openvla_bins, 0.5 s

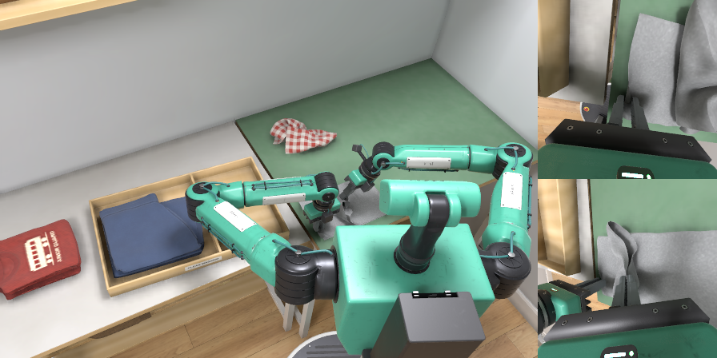R 257 56 1679, -50 62 60, 68 -14 72, 2. L 168 158 1655, -2 65 76, 90 -33 30, 14. Base. Camera 2166, 3 -64 -76

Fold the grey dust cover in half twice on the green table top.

128 128 128 128 128 128 0 128 126 125 128 128 128 36 128 128 128
